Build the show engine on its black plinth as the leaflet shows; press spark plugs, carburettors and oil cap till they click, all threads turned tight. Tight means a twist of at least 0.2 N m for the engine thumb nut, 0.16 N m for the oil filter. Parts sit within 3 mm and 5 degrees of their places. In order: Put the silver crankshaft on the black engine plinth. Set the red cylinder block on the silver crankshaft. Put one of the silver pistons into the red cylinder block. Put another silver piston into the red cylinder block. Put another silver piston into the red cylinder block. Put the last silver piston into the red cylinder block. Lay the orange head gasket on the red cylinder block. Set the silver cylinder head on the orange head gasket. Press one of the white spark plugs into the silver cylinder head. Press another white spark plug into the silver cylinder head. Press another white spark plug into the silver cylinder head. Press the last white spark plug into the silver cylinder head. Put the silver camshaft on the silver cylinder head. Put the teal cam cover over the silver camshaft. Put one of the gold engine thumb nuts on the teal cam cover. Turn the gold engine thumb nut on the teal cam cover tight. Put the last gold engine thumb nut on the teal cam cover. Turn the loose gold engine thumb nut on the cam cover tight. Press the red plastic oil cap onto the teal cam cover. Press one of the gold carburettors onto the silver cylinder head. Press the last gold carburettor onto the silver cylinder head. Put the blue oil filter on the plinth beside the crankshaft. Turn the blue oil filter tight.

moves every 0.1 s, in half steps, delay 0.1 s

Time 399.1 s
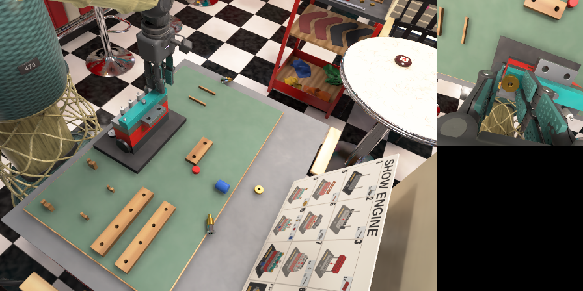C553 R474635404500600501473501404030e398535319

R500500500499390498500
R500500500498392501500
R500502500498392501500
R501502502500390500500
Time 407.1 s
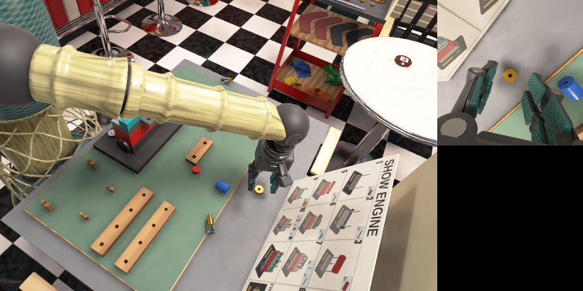C553 R546667349500600499400500507048e432572335

R499512503
R498526501
R500536500
R500536500
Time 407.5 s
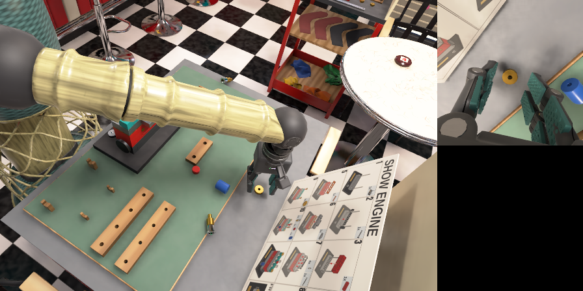C553 R546672349500600500400500507048e433574334

R500526500
R500516500
R500508500
Re503496507
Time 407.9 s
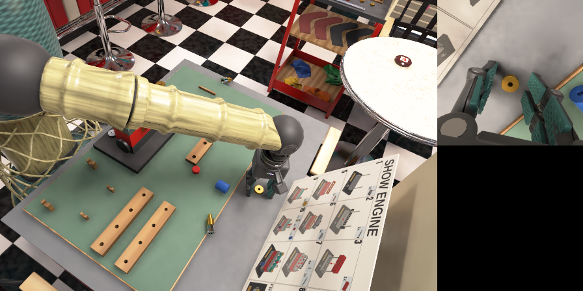C553 R546676349500600499400500507048e434576334

hold
R500498500500500500460
R499500498500500500460
R500500500500500500460
